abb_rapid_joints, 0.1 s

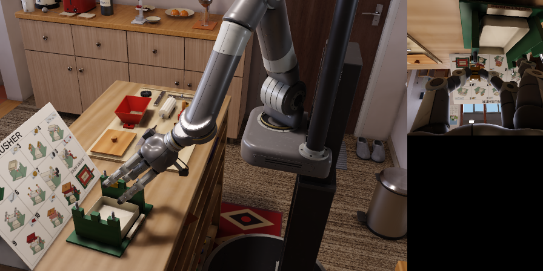R joints -53 18 9 129 -97 47 33, 451 364 152, 71 2 -70, 2 100 5, 13, tips 0 -20 175, 30 98 175, 0 17 177, -30 96 176. Torso joints 798. Base. Camera 37 1229 877, 19 -82 -53, -97 -25 4
MoveAbsJ [-53.3,18.4,9.1,128.8,-96.6,47.4,33.0], vmax, fine, tool0;
g_MoveTo 13.4;
Set_thumb [0.0,-19.7,175.3];
Set_index [30.3,97.7,175.5];
Set_middle [0.0,17.0,177.3];
Set_ring [-30.3,95.8,175.8];
Set_torso [798.3];
Set_base [0.0,0.0,0.0];

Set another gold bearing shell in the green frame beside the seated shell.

MoveAbsJ [-52.7,15.3,9.7,127.9,-91.8,48.1,26.7], vmax, fine, tool0;
g_MoveTo 0.2;
Set_thumb [0.0,0.0,166.3];
Set_index [30.3,97.2,175.7];
Set_middle [0.0,-12.7,162.2];
Set_base [0.2,0.0,0.0];
